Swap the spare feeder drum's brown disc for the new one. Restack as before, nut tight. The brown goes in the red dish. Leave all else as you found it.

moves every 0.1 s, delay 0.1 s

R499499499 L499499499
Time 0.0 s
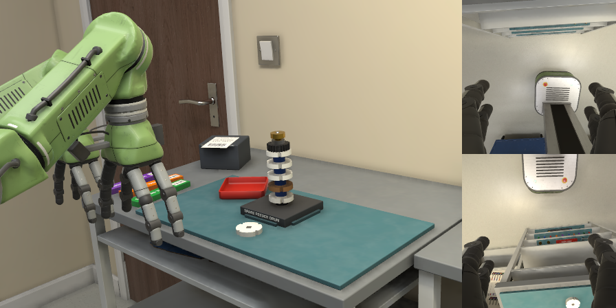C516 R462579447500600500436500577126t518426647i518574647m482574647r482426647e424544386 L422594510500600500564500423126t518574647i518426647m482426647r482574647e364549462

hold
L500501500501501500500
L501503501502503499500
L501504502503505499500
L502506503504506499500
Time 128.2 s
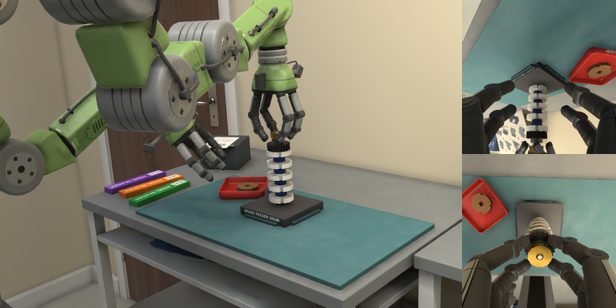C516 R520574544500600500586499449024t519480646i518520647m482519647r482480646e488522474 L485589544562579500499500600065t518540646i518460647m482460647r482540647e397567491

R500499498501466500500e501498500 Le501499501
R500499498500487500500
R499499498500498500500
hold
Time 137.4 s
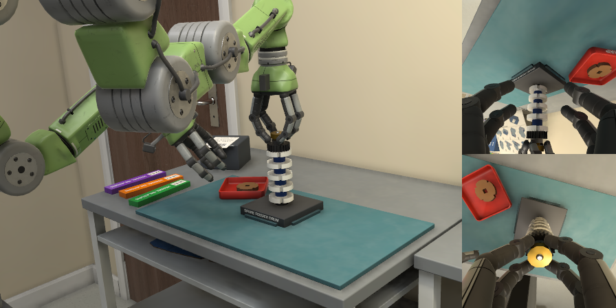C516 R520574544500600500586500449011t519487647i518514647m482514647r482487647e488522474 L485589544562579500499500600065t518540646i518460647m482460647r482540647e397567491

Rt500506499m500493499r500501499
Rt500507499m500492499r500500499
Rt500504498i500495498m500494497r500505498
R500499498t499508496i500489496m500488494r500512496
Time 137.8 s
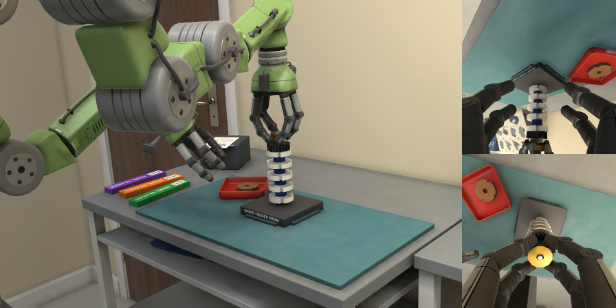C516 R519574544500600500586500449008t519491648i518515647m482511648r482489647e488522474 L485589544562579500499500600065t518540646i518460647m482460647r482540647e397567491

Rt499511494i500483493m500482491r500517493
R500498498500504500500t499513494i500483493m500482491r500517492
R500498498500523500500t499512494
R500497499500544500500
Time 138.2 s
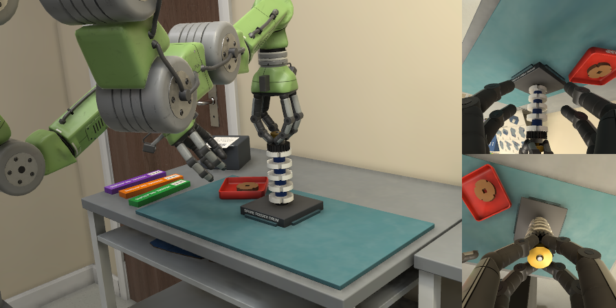C516 R520575543500600499583500445002t519493646i518511646m482508646r482493646e488523474 L485589544562579500499500600065t518540646i518460647m482460647r482540647e397567491

R500496498501556499500
R499495498501558499500
R500495498500559500500
R498495499500559501500
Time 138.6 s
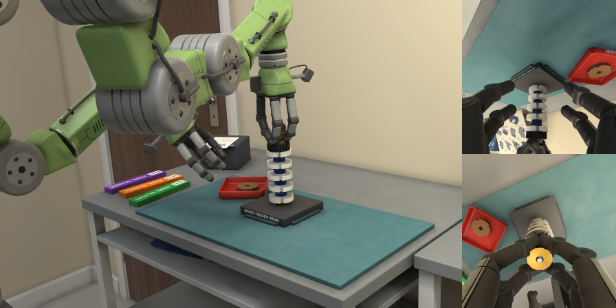C516 R520576543501600500531500405000t519494645i518506645m482508646r482501642e488528473 L485589544562579500499500600065t518540646i518460647m482460647r482540647e397567491

R498495500500559500500
R498496500500560499500m500482492r500506497
R499496501500560499500
R499497501500559500500
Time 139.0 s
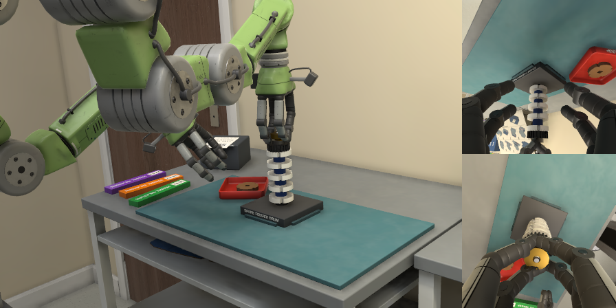C516 R520575543500600500450500413000t520494646i518500642m482510646r482504642e489532475 L485588543562579500499500600065t518540646i518460647m482460647r482540647e397567491

R499497500500560501500t499513494m500479491
R501502500499560501500m500477491
R503506502498560501500e502503504
R505507501498560501500m500476490e501500502
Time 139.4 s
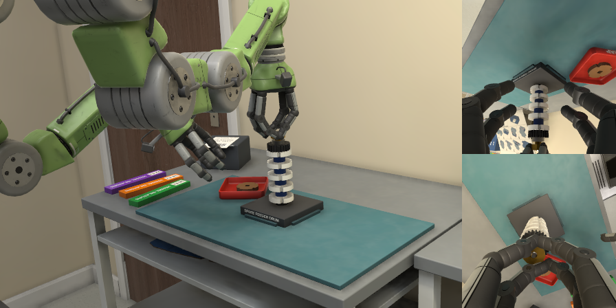C516 R518573543500600501401500488000t520496645i518503643m482515648r482506640e490535476 L484588543562579500499500600065t518540646i518460647m482460647r482540647e397567491

R505507499499559500500e501501500
R505507497499559500500r500502499e500503500
R504506497499559500500r500501500e501502500
R503506495499558501500i500491496e501501500
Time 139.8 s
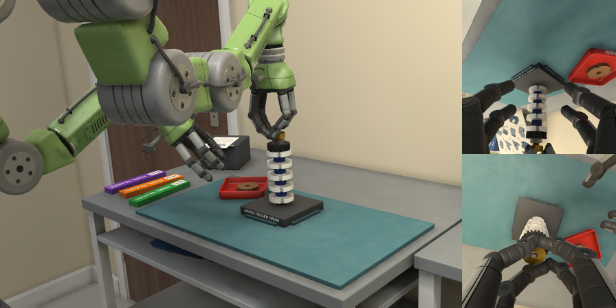C516 R519573544500600501419500558000t520497645i518505643m482515649r482507639e489535476 L485589544562579500499500600065t518540646i518460647m482460647r482540647e397567491

R503506495499558501500e501502499
R502507494499558501500e501503499
R501507494499558501500e500504499
R500507493499559501500t499509496e500504499
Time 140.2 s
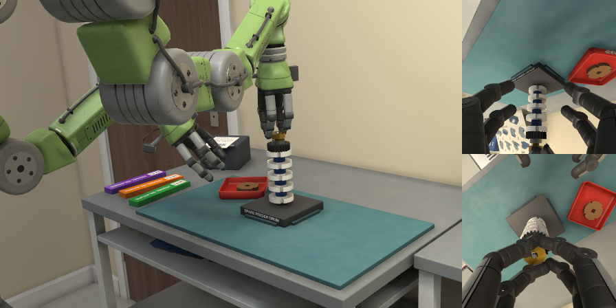C516 R520573545501600501489499599000t520496645i518505643m482516649r482507639e490534476 L485589544562579500499500600065t518540646i518460647m482460647r482540647e397567491

R499506493499558501500e500503499
R498507494499558501500e500505499
R498506495499558501500i500491496m500474488e501509501 Le501500502
R497506495499554501500r500499503
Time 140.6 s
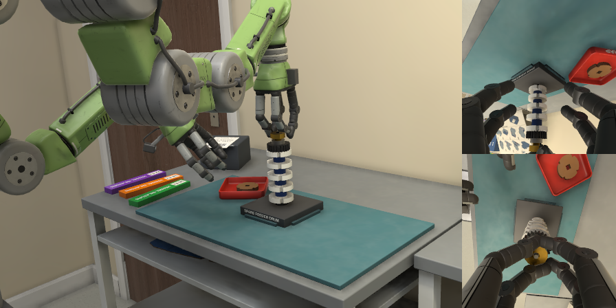C516 R520573544501600501566499575000t519497645i518506644m482516649r482509637e490535476 L485589544562579500500500600065t518540646i518460647m482460647r482540647e397567491

R497505496500535501500
R497505496500514501500i500489495m500473488
hold
hold
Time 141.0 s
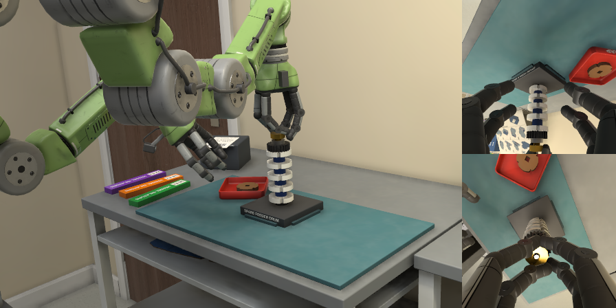C516 R521573544501600501595499531000t519497645i518507645m482516649r482509637e490537477 L485589543562579500499500600065t518540646i518460647m482460647r482540647e397567491

Rm500474488r500498503
R496506497499499501500t499498499i500497498m500484493r500488507
Rt499481502i500514501m500504497r500469510
R496504497t499469502i500526502m500518498r500457510
R495495496499498502500t499467502i500525502m500519498r500453510
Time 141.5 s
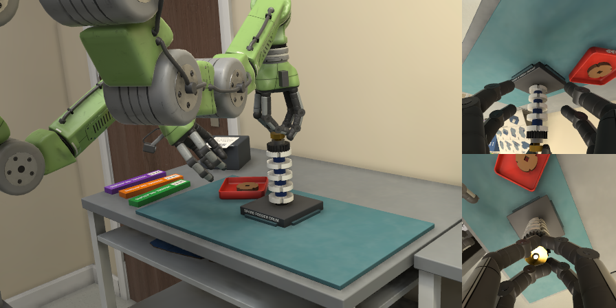C516 R521573544502600501595498531006t519492644i518514645m482517648r482506637e490536477 L485589544562579500499500600065t518540646i518460647m482460647r482540647e397567491

R492487495499498503500t499468501r500450508
R493481493t499474500r500451505
R499479489t499482500r500454502
R515485479t500500501r500485500
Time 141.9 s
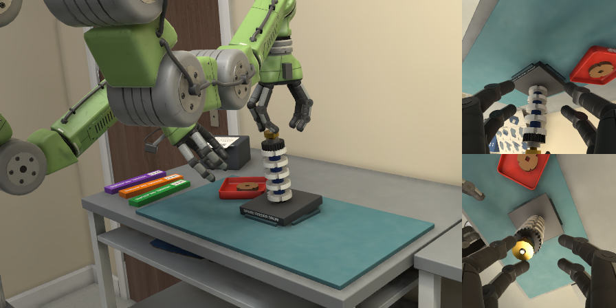C516 R521568543499600500595501532059t518459645i518534647m482535647r482466646e491532477 L486589543561579500499500600065t518540646i518460647m482460647r482540647e397567491

R529494469t500509501i500501500r500510501
R538498463t500510501r500517501e513489476 Le501501502
R539499462r500514501e512488476 Le501502501
R531498469t500503500r500507500
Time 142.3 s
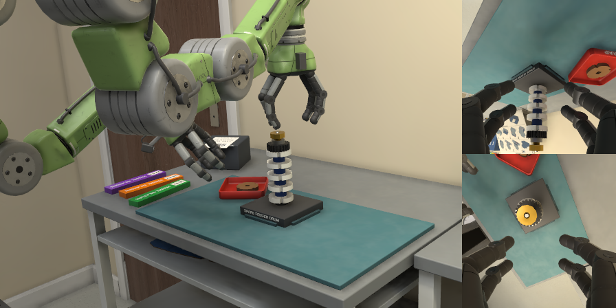C516 R530564532499600500595501533057t518462646i518535647m482535647r482457646e494528469 L485589544562579500499501600065t518540646i518460647m482460647r482540647e397567491

R520499477
R508498488
R501499496
hold
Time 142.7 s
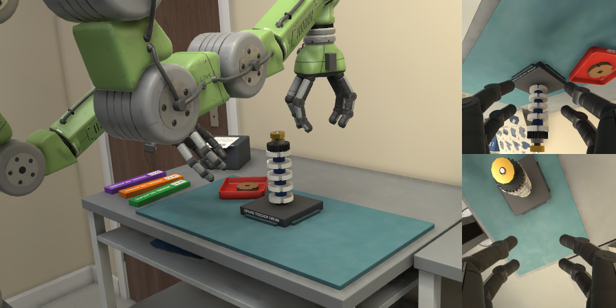C516 R540564521499600500595501533055t518464646i518535647m482535647r482464647e497526463 L485589543562579500499500600065t518540646i518460647m482460647r482540647e397567491

hold
hold
hold
hold
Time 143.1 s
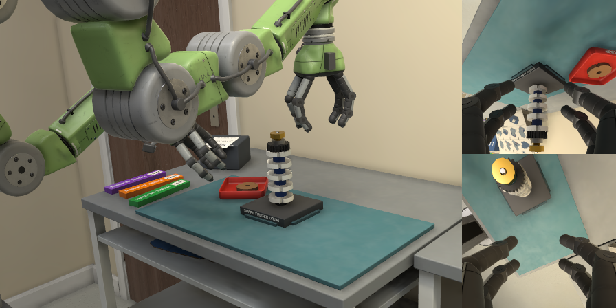C516 R540564522499600500595501533055t518464646i518535647m482535647r482464647e497526463 L485589544562579500499500600065t518540646i518460647m482460647r482540647e397567491

hold
hold
hold
hold
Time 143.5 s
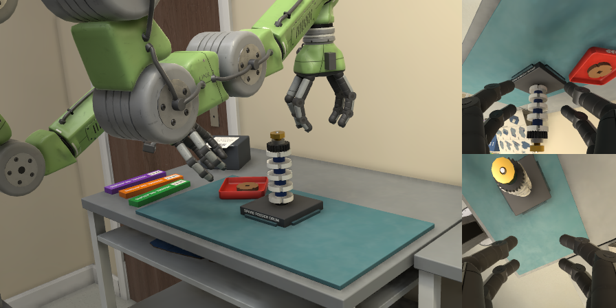C516 R540563521499600500595501533055t518464646i518535647m482535647r482464647e497526463 L485588543562579500499500600065t518540646i518460647m482460647r482540647e397567491

hold
hold
hold
hold
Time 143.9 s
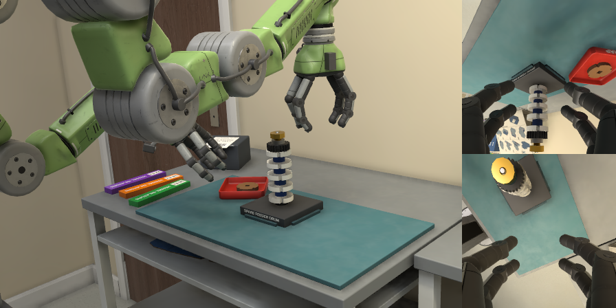C516 R540564522499600500595501533055t518464646i518535647m482535647r482464647e497526463 L485589544562579500499500600065t518540646i518460647m482460647r482540647e397567491

done
